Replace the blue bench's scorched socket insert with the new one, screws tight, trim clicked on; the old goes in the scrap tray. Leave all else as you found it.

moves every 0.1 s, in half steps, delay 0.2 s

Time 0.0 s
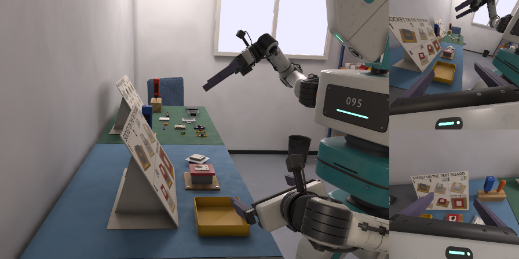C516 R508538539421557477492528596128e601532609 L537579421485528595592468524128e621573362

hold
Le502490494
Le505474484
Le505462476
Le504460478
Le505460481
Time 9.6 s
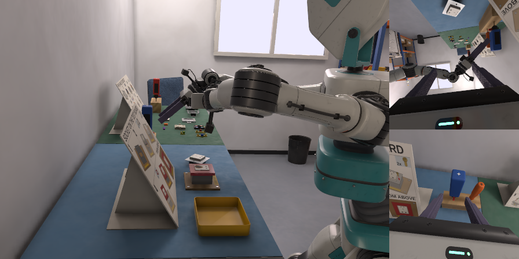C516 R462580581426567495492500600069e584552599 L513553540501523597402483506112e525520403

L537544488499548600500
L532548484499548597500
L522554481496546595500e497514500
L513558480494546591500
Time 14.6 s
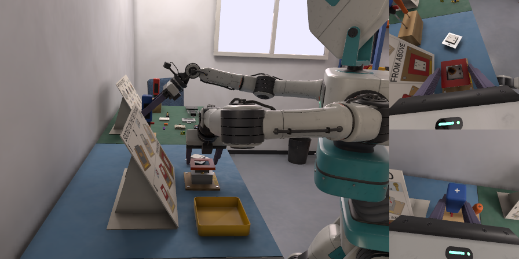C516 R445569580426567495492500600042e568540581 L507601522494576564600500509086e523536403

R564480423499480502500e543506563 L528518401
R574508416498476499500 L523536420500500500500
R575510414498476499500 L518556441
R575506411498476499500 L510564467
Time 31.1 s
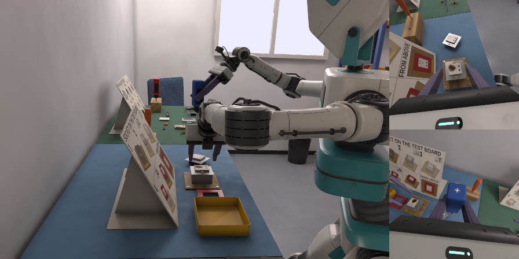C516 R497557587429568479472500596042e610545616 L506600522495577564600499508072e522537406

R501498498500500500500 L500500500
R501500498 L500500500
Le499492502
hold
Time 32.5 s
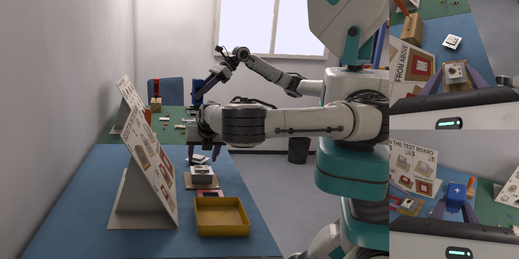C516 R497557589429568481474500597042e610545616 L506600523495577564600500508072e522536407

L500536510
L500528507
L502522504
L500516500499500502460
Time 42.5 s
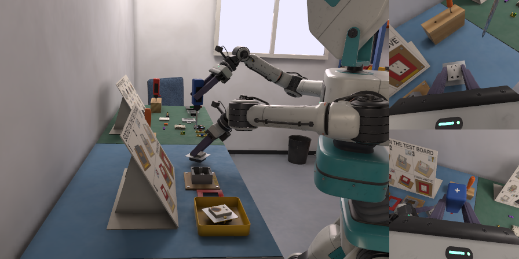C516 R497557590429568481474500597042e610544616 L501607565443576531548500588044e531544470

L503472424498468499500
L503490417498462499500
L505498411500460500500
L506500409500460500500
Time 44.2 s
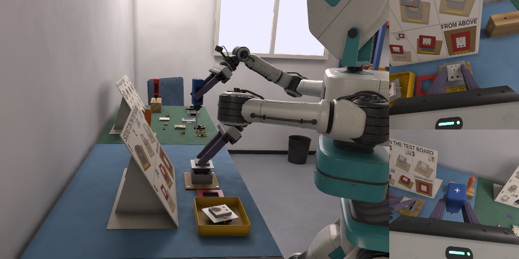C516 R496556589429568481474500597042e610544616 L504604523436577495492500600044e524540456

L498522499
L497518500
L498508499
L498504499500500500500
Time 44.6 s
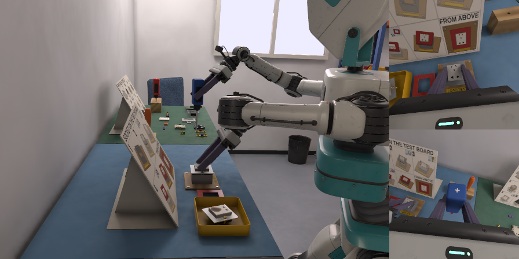C516 R496557589429568481474500597042e610544616 L504609523436577494492500600044e524542457

hold
hold
L498504499500500500514
hold
hold
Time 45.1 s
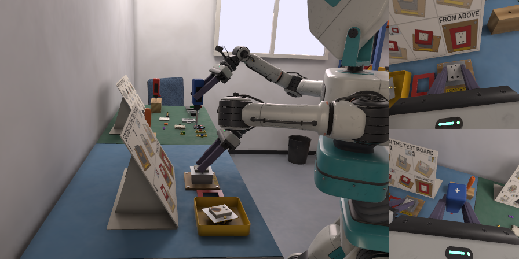C516 R497556589429568481474500597042e610544616 L504609523436577495492500600044e524543457

hold
L500488500
L500468497
L503460490498506496500
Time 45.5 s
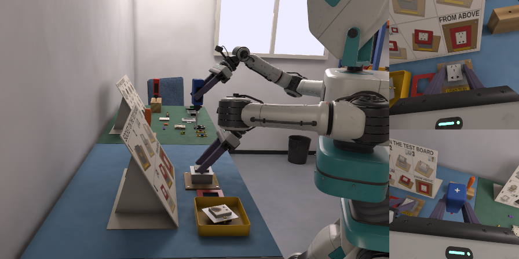C516 R496557589429568481474500597042e610544616 L504609523436577494492500600058e524542456

L507468475496516492500
L510484460493524487500
L511496453489528484500
L513502450489528484500
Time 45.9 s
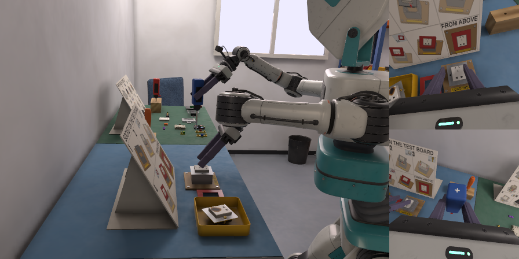C516 R496556589429568481474500597042e610544616 L505602518440580499503504600058e521538448

L514502448491528483500
L516502447491530483464
L515504444491530483500
L516508442491530483500
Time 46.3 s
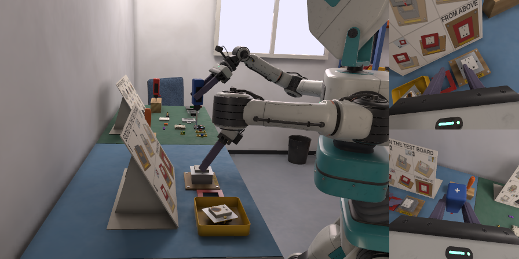C516 R496556589429567481474500597042e610544616 L508603507451587505526509596058e519536432

L516508442491530483500
L515508441489530484500
L516506439489530484500
L518506441491528483500
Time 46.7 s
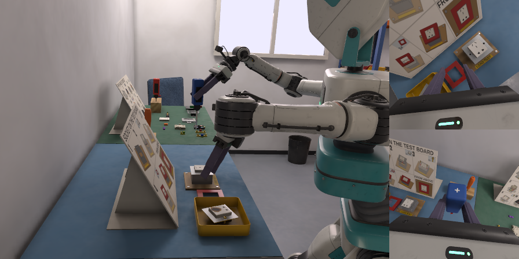C516 R496557589429568481474500597042e610544616 L511604494464593508548511587048e520535415

L516508439489528482500
L516508439488530483500
L516506439489530484500e522492441
L516506439491530483500
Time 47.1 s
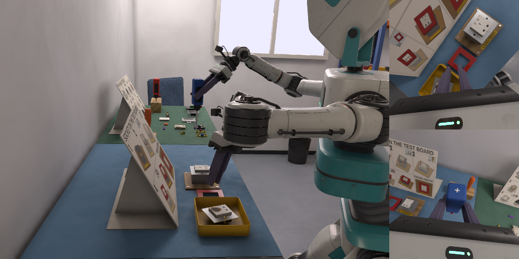C516 R496557589429568481474500597042e610544616 L515606481478597508568510573022e524535401

L516506439491530483500
L516506437489530484500
L516506437489530484500
L516510439491526486500
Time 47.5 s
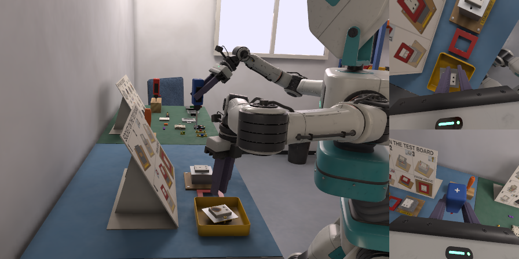C516 R496557589429568481474500597042e611544616 L519607467491600505583505555022e529535389

L513516440493518490500
L512520444495510494500
L510522450
L508518463
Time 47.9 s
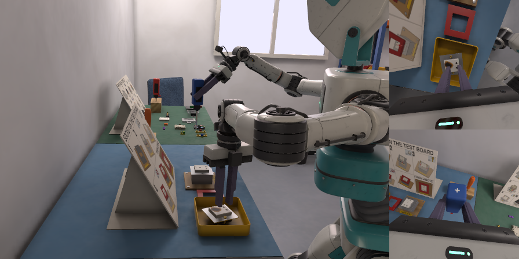C516 R496557589429568481474500597042e611544616 L522610455500600500591500542022e535536381

L503508482
hold
hold
L500500500
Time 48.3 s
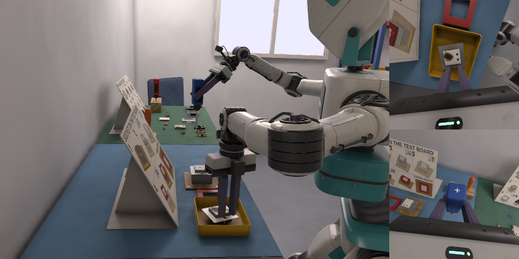C516 R496557589429568481474500597042e611544616 L523612450500600500591500542022e539537377

L500502500
L500510500
L500516500
L500516500
L499512502
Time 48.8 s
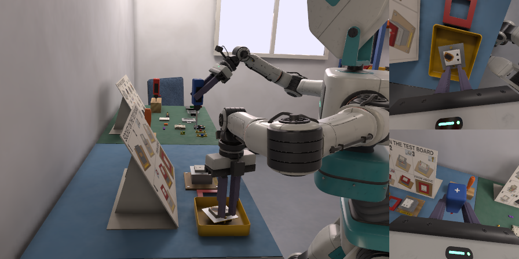C516 R496557589429568481474500597042e611544616 L523614450500600500591500542022e538538377

L499506502
L500502500
hold
L501500498500500500478
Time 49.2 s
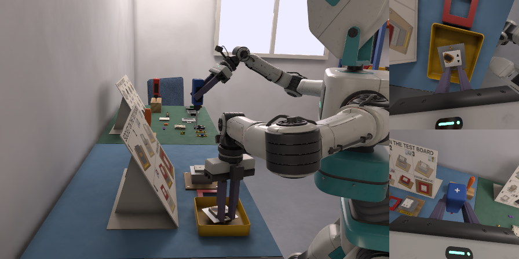C516 R496556589429568481474500597042e611544616 L522616450500600500591500542022e538538377

hold
hold
hold
hold
hold
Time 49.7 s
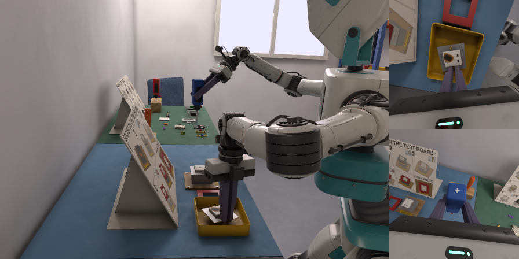C516 R496557589429568481474500597042e611544616 L523616450500600500591500542008e538538377

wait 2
L500482500
L500462500
L499442504
L496434515500502500500
L488454549500508500500e465474546
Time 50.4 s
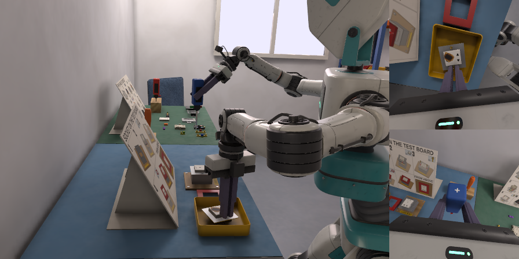C516 R496556589429568481474500597042e611544616 L522610450500600500591500542008e539536377

L481480581500514500500
L477496596500516500500
L478500599500516500500
L478500599502514501500
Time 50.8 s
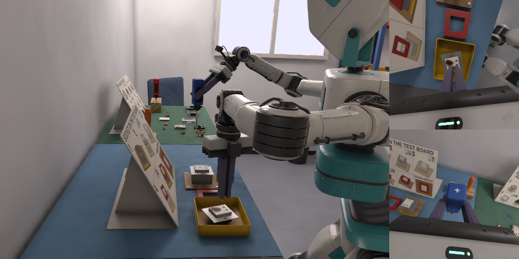C516 R496557590429568481475500597042e610544616 L519602463500600500594500535008e529532391

L476500600502514501500
L476500600502516501500
L476500600502516501500
L478500599502516501500
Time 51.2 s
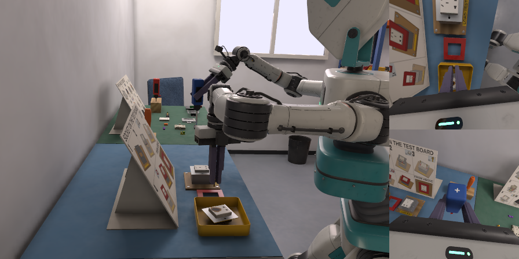C516 R496556589429568481474500597042e610544616 L514602484501600499597500525008e520532413

L476500597503516502500
L477502590503514502500
L482506577502512501500
L489516547
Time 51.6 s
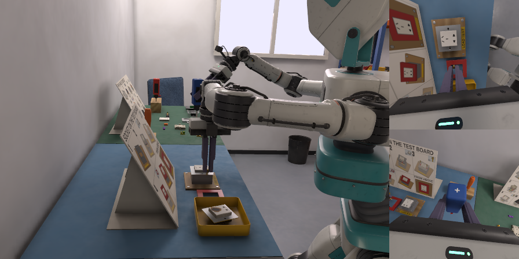C516 R496557589429568481474500597042e610544616 L509602505500600499599500513008e519533434

L494524518
L496518502
hold
hold
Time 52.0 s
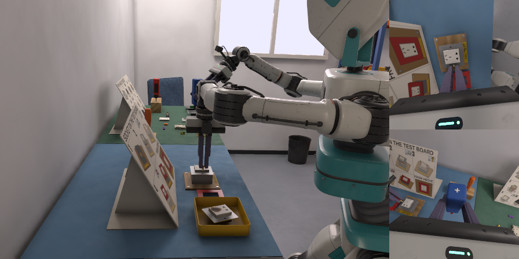C516 R496556589429568481474500597042e610544616 L507606514500600500600500509008e519535440

L500500500
hold
L500502500500502500500
L500504500
L500506500
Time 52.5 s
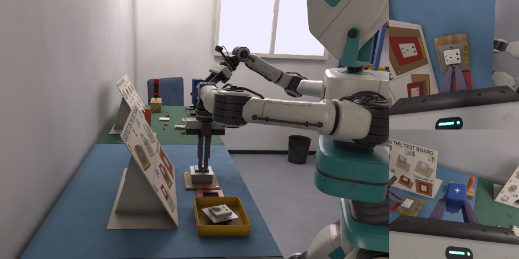C516 R496557589429568481474500597042e610544616 L507606514500600500600500508008e519535440

L500508500
L500508500
L500506500
L500504500
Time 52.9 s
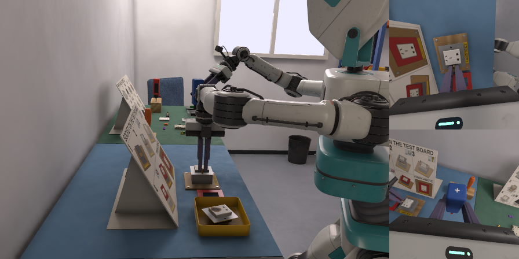C516 R496557589429568481474500597042e610544616 L507608514500600500600500508008e519536440

hold
hold
hold
L500504500
L500508500
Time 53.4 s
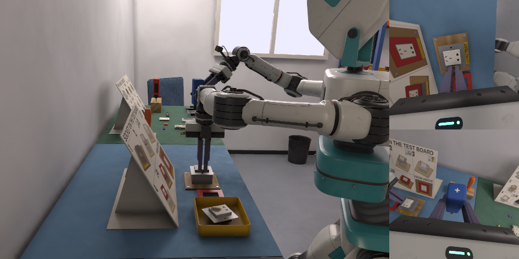C516 R496556589429568481474500597042e610544616 L507608514500600500600500508008e519537440

L501510498
L501510498e500496503
L500504500
L500500500500500500514
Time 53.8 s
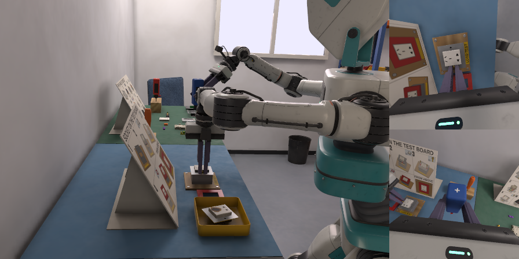C516 R496557589429568481474500597042e610544616 L507610514500600500600500508008e519537440

L500502500
hold
hold
L500500500
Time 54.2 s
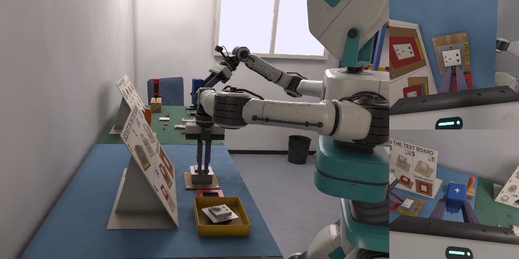C516 R496557589429568481474500597042e610544616 L507610514500600500600500508022e519536440

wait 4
L500478497
L501458488500498500500
L507466458500490500500
L511490423500480500500
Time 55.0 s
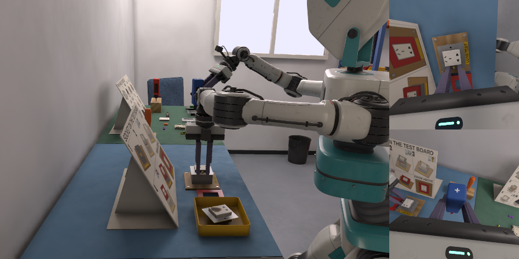C516 R496557589429568481474500597042e610544616 L507607514500600500600500508022e519534439

L514502403500476500500
L516508397500474500500
L517510395500474500500
L517512395500474497500
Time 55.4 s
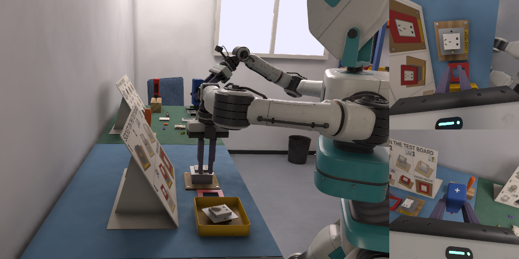C516 R496556589429568481474500597042e610544616 L510605497499600500597501522022e519533419

L516516399500478497500
L515520411498482499500
L512524431
L509528452498496499500
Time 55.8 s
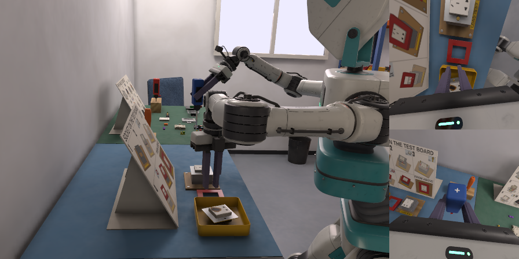C516 R496556589429568481474500597042e610544616 L513608475499600501592500539022e525535398

L505520474
hold
hold
hold
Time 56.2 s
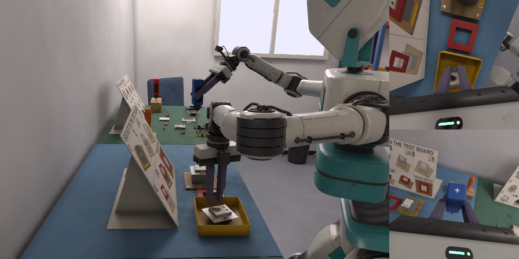C516 R496556589429568481474500597042e610544616 L515612466500600501591500542022e528537392

L497508500
L497516500
L500518500
L502512501
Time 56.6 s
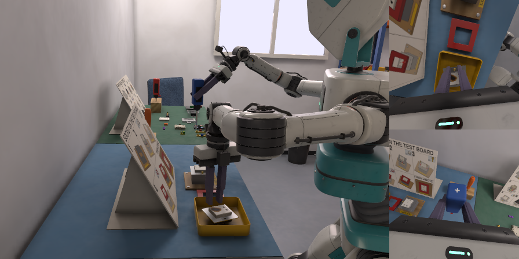C516 R496556589429568481474500597042e610544616 L515614466500600500591500542022e528538393

L500506500
L500502500
hold
L500500500500500500478
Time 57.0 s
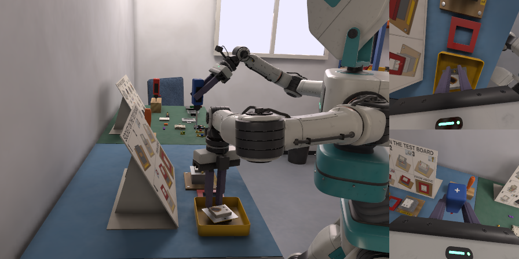C516 R496556589429568481474500597042e610544616 L515616467500600500591500542022e527539393

hold
hold
hold
L501498498
hold
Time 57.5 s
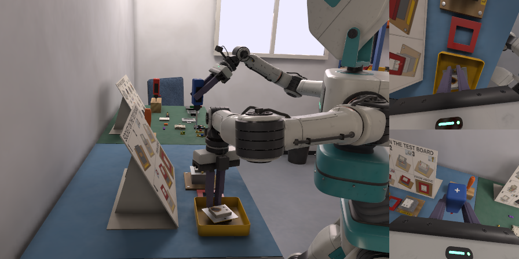C516 R496556589429568481474500597042e610544616 L515616467500600500591500542008e527539393

hold
hold
L500482500
L500460500e500476503
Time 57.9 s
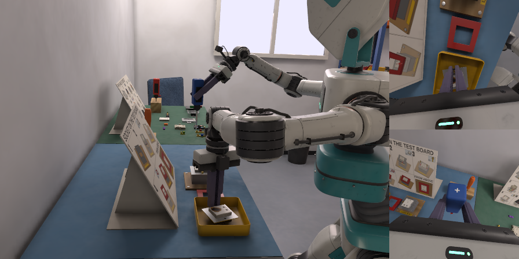C516 R496557589429568481474500597042e610544616 L515616466500600500591500542008e527539393

L499436504
L499426514498502499500
L495448549498508499500
L489476584498514499500
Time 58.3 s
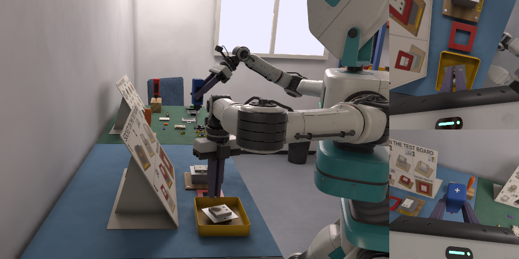C516 R497556589429568481474500597042e610544616 L514604468500600500591500542008e527533394

L486494605500516500500
L485500609502516501500
L486502607502516501500
L486500607502516501500
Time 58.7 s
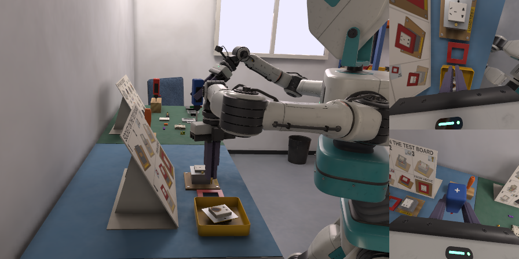C516 R496557590429568481475500597042e610544616 L512600488501600499595499531008e520531414

L485500609503516502500
L485500609503518502500
L483500608502518501500
L483502605500516503500
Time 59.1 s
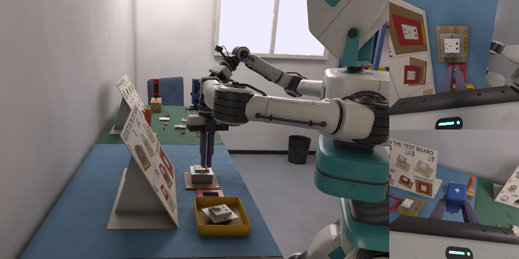C516 R496556589429568481474500597042e610544616 L509600512501600499598499519008e519532438

L486508587502512504500
L490514566503510502500
L493522535
L496528512
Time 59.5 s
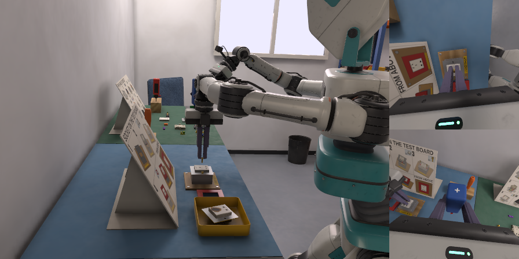C516 R497557590429568481474500597042e610544616 L506602531501600499600499509008e525534459

L497520500
L498508499
hold
hold
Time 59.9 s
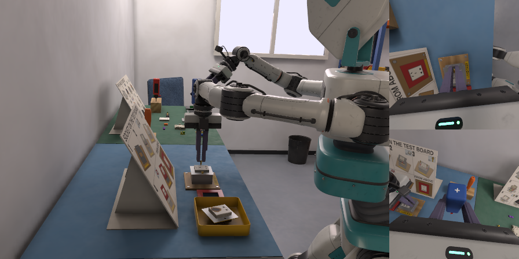C516 R496556589429568481474500597042e610544616 L506606533500600500600500508008e525536460

L498502499
L498504499
L500506500
L500508500
L500508500
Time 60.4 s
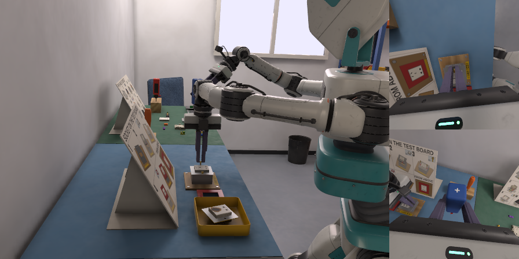C516 R496557589429568481474500597042e610544616 L505607532500600500600500509008e525536460

L501506498
L501504498
hold
L500504500500500500500
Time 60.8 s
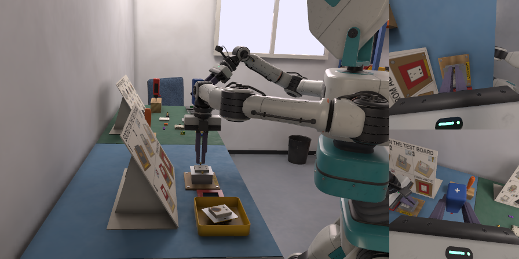C516 R497556589429568481474500597042e610544616 L505608532500600500600500508008e525537460

hold
hold
L500502500
L501498498
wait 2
L500502500
L500506500
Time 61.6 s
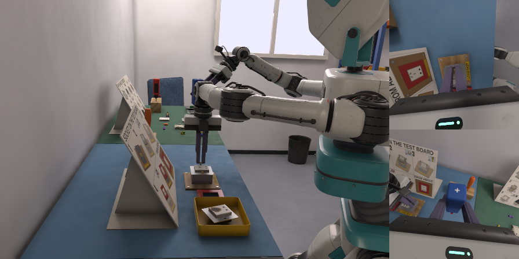C516 R496556589429568481474500597042e610544616 L505608532500600500600500509008e525537460

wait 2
L502502501
L500498500
hold
L499500502
L499502502
L499504502
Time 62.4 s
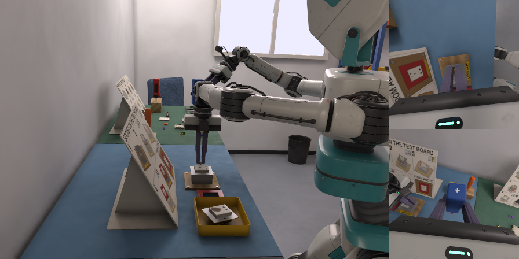C516 R496557589429568481474500597042e610544616 L505607532500600500600500508008e525537460

L500504500
hold
hold
L500502500
L500498500
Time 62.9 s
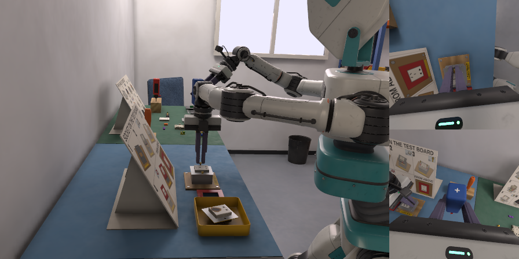C516 R497556589429568481474500597042e610544616 L505608533500600500600500509008e525537460

L500498497
L499500494
L500502497
L500506497
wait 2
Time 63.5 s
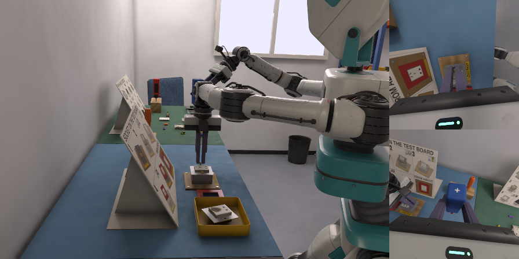C516 R497556589429568481474500597042e610544616 L505608532500600500600500508008e525537460

L498502499
L500500500
L503498500
L504498501
L503502502
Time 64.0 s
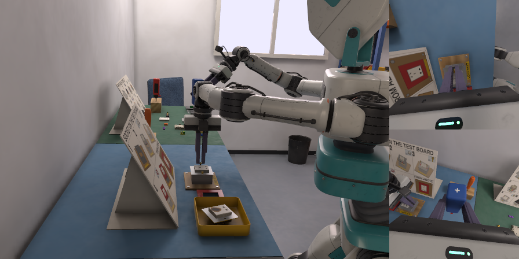C516 R496557589429568481474500597042e610544616 L506607532500600500600500509008e525537460

L502506501
hold
hold
hold
